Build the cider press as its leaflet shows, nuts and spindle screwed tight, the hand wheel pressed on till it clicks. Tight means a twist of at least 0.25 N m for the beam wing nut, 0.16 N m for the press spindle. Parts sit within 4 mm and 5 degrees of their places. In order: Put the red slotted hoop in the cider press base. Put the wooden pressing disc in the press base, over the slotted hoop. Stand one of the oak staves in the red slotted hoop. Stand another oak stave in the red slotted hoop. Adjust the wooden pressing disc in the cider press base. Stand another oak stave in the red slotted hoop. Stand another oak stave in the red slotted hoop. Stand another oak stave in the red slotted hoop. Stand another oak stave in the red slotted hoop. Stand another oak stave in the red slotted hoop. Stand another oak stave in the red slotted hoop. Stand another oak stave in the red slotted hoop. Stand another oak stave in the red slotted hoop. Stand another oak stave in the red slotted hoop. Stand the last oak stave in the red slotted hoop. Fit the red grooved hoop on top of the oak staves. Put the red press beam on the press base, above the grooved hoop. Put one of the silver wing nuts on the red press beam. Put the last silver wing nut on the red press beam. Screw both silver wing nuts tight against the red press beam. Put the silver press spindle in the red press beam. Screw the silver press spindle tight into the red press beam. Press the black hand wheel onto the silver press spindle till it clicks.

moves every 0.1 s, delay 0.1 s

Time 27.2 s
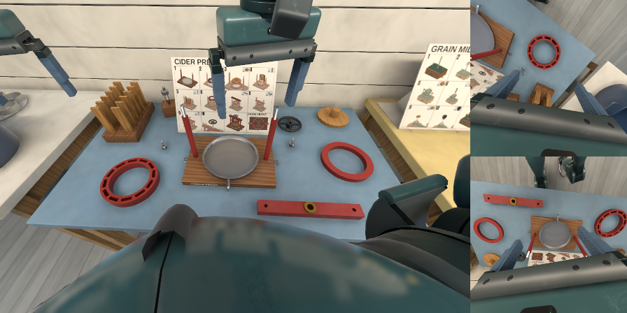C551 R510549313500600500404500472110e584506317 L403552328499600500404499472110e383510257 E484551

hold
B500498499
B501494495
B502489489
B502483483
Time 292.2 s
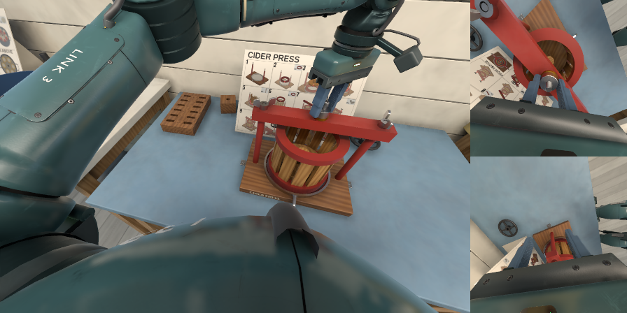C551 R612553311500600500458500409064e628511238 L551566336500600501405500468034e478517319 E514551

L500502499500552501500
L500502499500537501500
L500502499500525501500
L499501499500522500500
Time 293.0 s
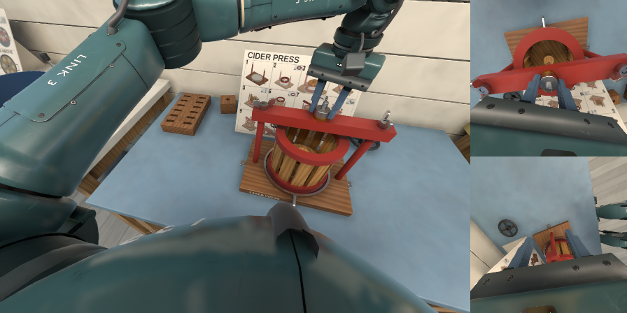C551 R612554311500600500458500409064e628511238 L551566336500600502422499563034e478519319 E514551

hold
hold
L499501500500501501513
hold
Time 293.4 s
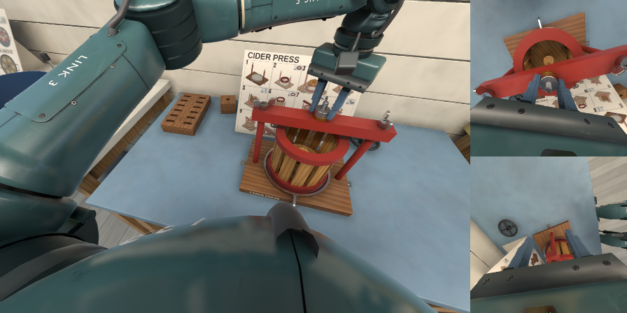C551 R612554311500600500458500409064e628511238 L551566336500600502427499568033e478520320 E514551

L500499500
L500496500
L500484500
L499471498
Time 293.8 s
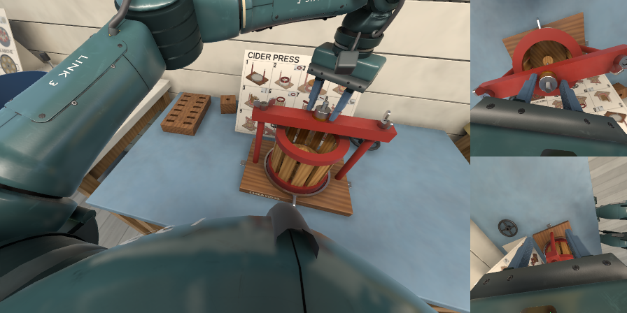C551 R612554311500600500458500409064e628511238 L551566336499600502427498569046e478519319 E514551

L490464491
L477464483
L461480477499500500500
L451499477
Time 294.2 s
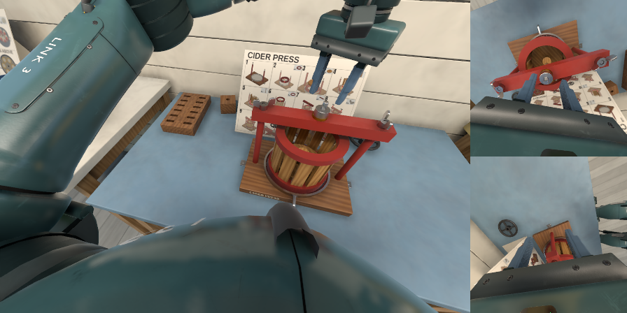C551 R612554311500600500458500409064e628511238 L546552332500600502427498569046e474512319 E514551

L445513487e442503513
L444520499e442508510
L446524510
L449527519
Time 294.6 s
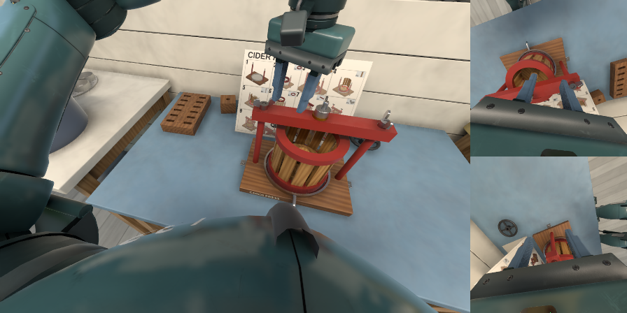C551 R612553311500600500458500409064e628511238 L524555327500600502428499569046e450512324 E514551

L453529525499500500500
L456527525499500500500
L465521520
L476515514
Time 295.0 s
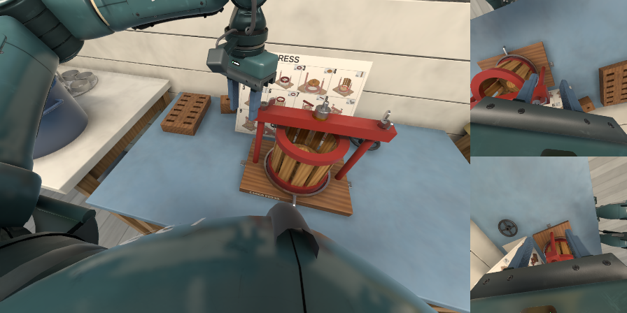C551 R612553311500600500458500409064e628511238 L503567336501600501428500569046e429522325 E514551

L488508507
L496503503
hold
hold
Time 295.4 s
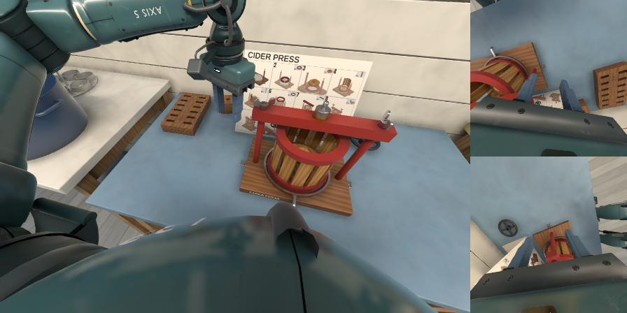C551 R612553311500600500458500409064e628511238 L496571340500600501428500569046e423525324 E514551

B500500501
B498498507
B495494516
L500499499 B492489528
L500499499 B489484539
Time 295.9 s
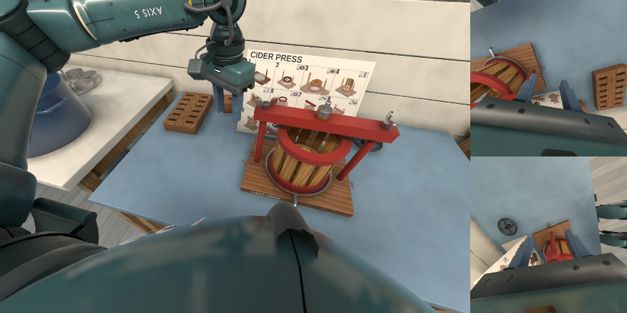C551 R612554311500600500458500409064e628511238 L496571340500600500427500569046e424525324 E514551

B486480549
B483477557
B481474564
B480471570
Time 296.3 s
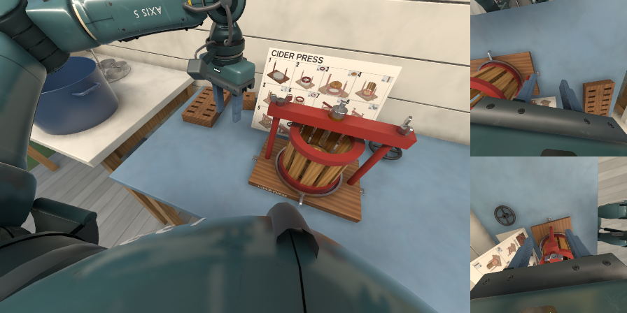C551 R612554311500600500458500409064e628511238 L496571340500600501427500569046e423525324 E514551

B479469575
B479468577
B479468578
B479469577
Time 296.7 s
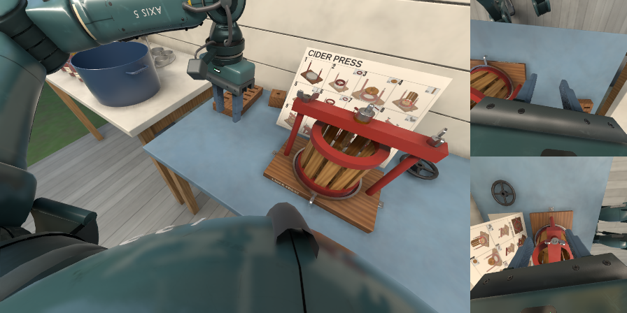C551 R612553311500600500458500409064e628511238 L496571340500600501427500569046e423525324 E514551

B479470574
B480472569
B482475564
B485478556
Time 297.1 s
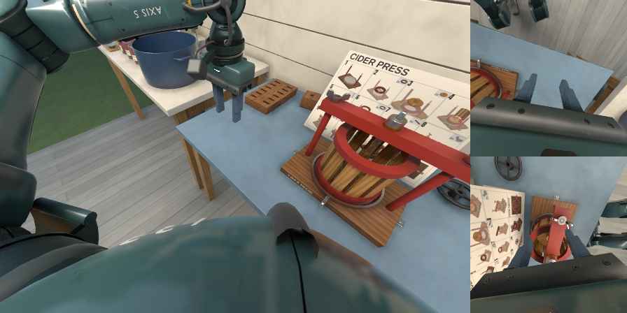C551 R612553311500600500458500409064e628511238 L496571340500600501427500569046e423525324 E514551

B487481547
B489485536
B492490525
B496495514
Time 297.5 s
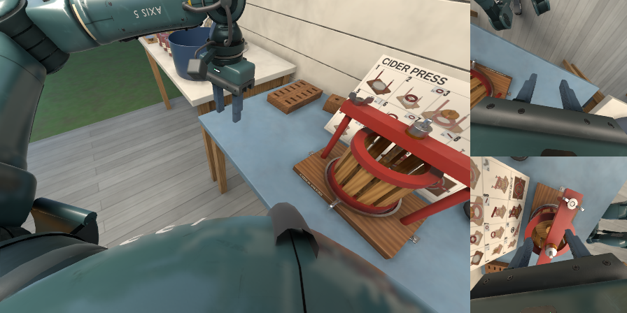C551 R612554311500600500458500409064e628511238 L496571340500600501427500569046e423525324 E514551

hold
hold
hold
hold
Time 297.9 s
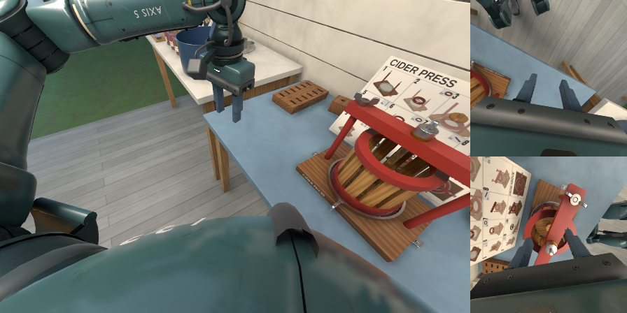C551 R612554311500600500458500409064e628511238 L496571340500600501427500569046e423525324 E514551

E499500
E484500
E456500
E422500
E396500
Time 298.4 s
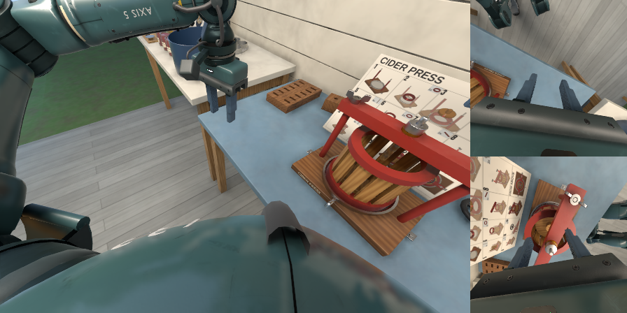C551 R607553318500600500464500407064e628511246 L489571339500600501423500564046e418525319 E511551

E384500
E391500
E415500
hold
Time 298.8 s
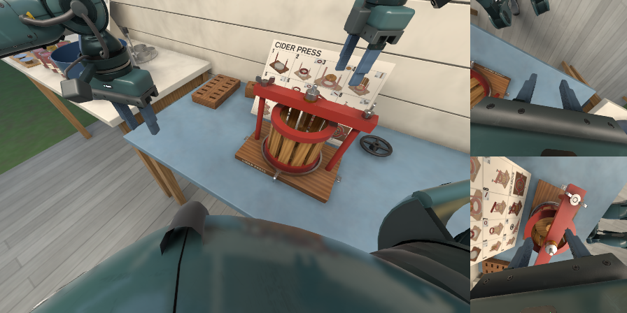C551 R558554356500600500509500400064e609511301 L443571323500600501403500523046e388525273 E484551

hold
hold
hold
hold
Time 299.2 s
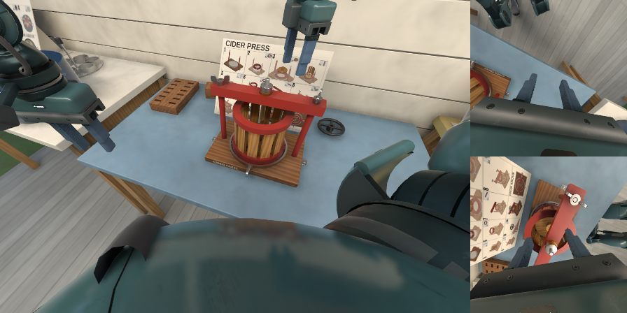C551 R536554364500600500526500403064e595511318 L429571312500600500400500506046e383525253 E474551

hold
hold
R511510505500499500482
R522522510
R533532514500499500500
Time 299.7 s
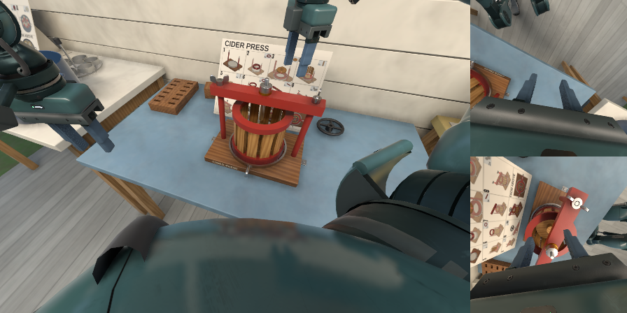C551 R539556365500600500527500404054e596512318 L428571312500600501400500506046e383525253 E474551

R539538517500498500500
R543541518500498500500
R543541519501498500500
R543541518501498500500
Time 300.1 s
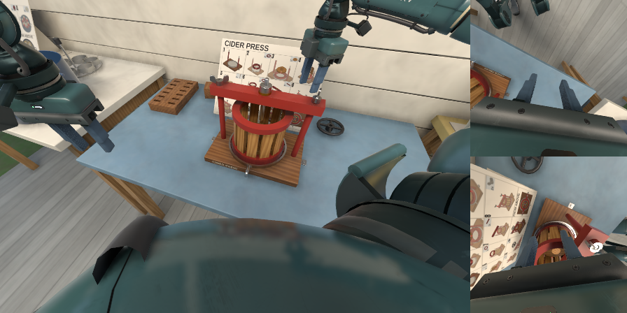C551 R556573373500600500530500405046e604522315 L428571312500600500400500506046e383525253 E474551

R542540518500498500500e510521494
R543540518500498500500e506519498
R543540519501498499500
R542540519501498500500
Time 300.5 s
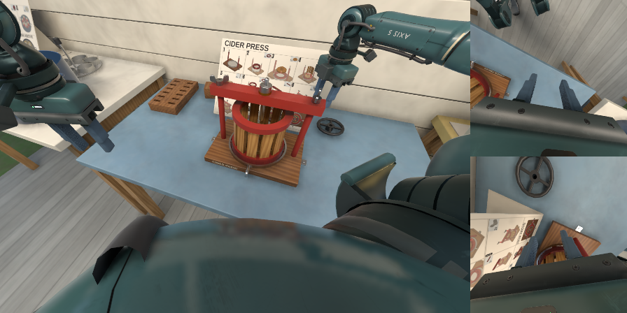C551 R575591381500600499533499406046e608531313 L428571311500600501400500506046e383525253 E474551

R542540518501498500500
R542539518
R539537518501498500500
R530529515
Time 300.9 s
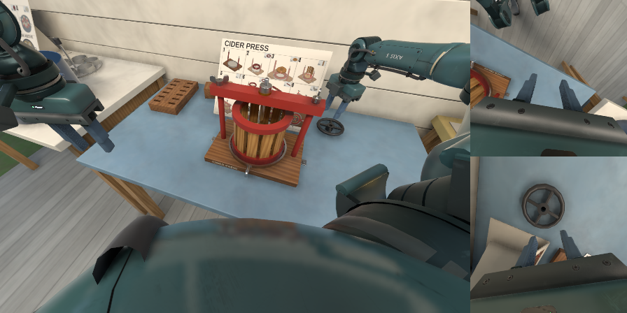C551 R593608388500600499536500407046e607535315 L428571312500600501400500506046e383525253 E474551

R520520510501499499500
R510510506
R503503503
hold
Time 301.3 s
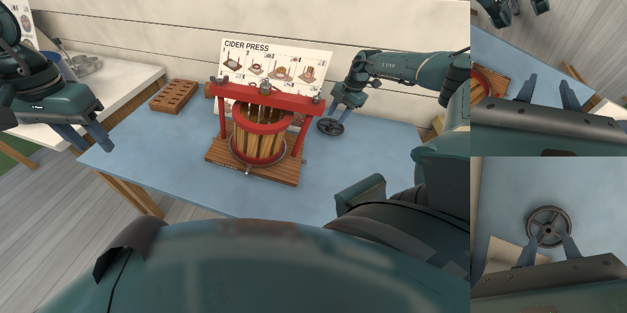C551 R601616392500600500537500407046e602539320 L428571311500600500400500506046e383525253 E474551

hold
R500500500
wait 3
R500515500
R500529500500499500500
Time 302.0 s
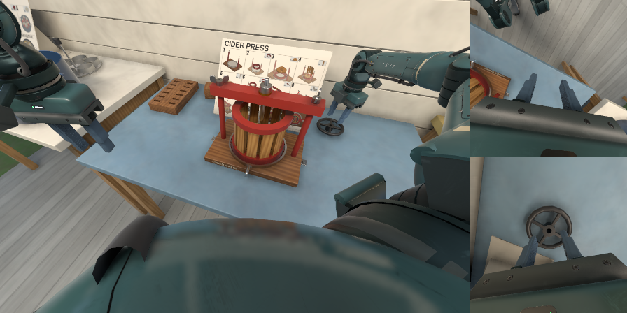C551 R601616392500600500537500407046e602539320 L428571312500600500400500506046e383525253 E474551

R500531500
R500524500
R500513500
R500504500
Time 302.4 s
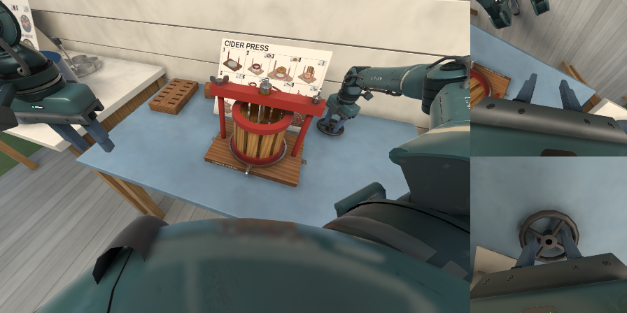C551 R601628392500600500538500408046e599543323 L428571312500600500400500506046e383525253 E474551

hold
R501500500500500500460
R500500500500500500460
R500500500500500500460
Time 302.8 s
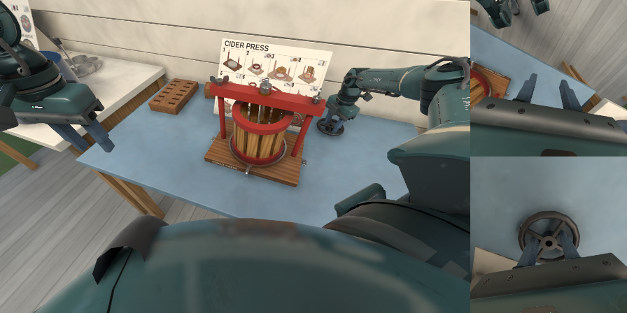C551 R601629392500600500538500408037e599544323 L428571312500600500400500506046e383525253 E474551

R500500500500500500490
R500500500500500500490
R500500500500500500490
R500500500500500500490
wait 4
R500483500
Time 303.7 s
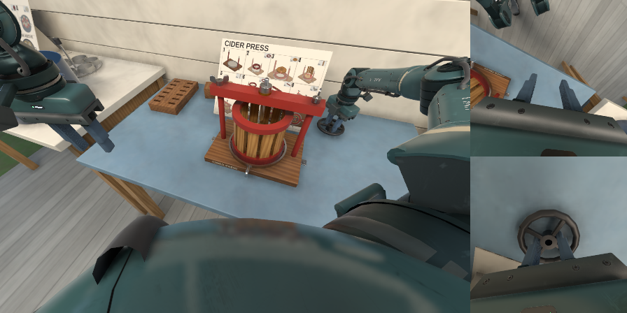C551 R601629392500600500538500408030e599544323 L428571312500600500400500506046e383525253 E474551

R500464499
R499447499
R498439499
R492436497499500501500
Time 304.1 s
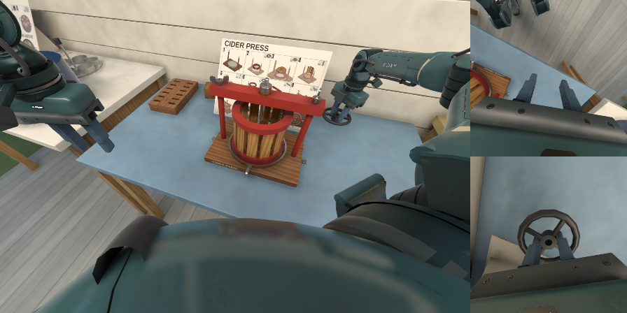C551 R601611392501600501538500408030e603539319 L428571312500600500400500506046e383525253 E474551

R485438493
R473443489499499500500
R462450486
R452460483499499500500
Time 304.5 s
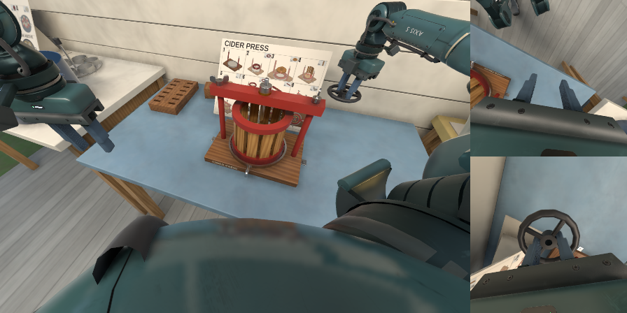C551 R592585389500600501539500408030e607533315 L428571312500600500400500506046e383525253 E474551

R446468480499498500500
R442473479e495487502
R441475479
R440475479499499501500
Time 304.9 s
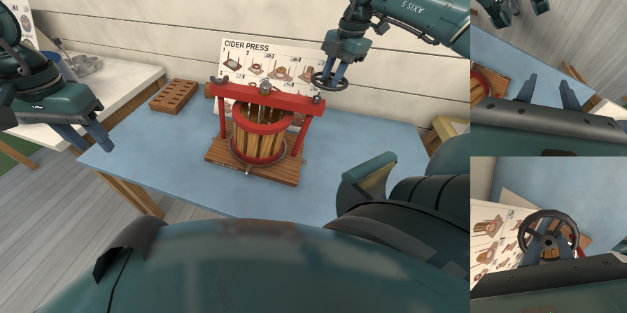C551 R569572380501600501540500408030e607529314 L428571312500600500400500506046e383525253 E474551

R440476478499498501500
R440475478
R441475478500499500500
R442476479500498500500e472477514
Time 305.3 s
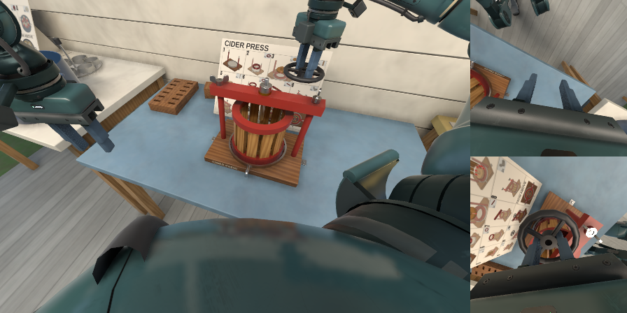C551 R544561371500600501541500409030e600522319 L428571312500600500400500506046e383525253 E474551

R445478480e470476512
R457485484
R471494489
R486499495499499501500
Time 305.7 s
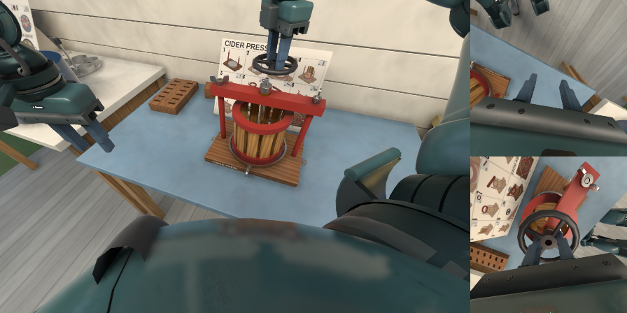C551 R523553363501600501543500410030e588513324 L428571312500600500400500506046e383525253 E474551

R495500498
R499500500
hold
hold
R500500500
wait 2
R500507500
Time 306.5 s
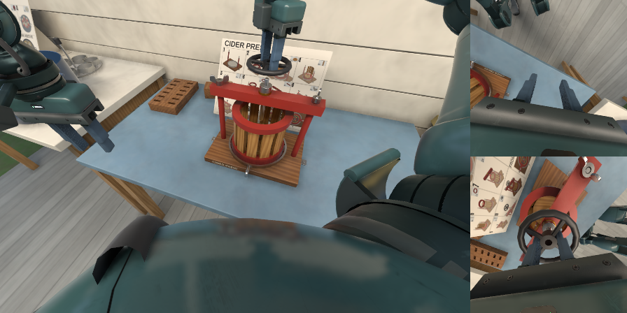C551 R521553362500600500543500410030e586512325 L428571312500600500400500506046e383525253 E474551

R500514499500501499500
R501515499
R500512500
R500512500
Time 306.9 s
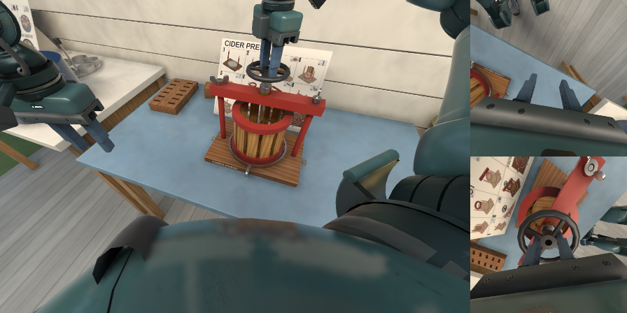C551 R521558361501600500543500410030e586514325 L428571311500600500400500506046e383525253 E474551

R500513500
R500511500
R500509500
R500512500
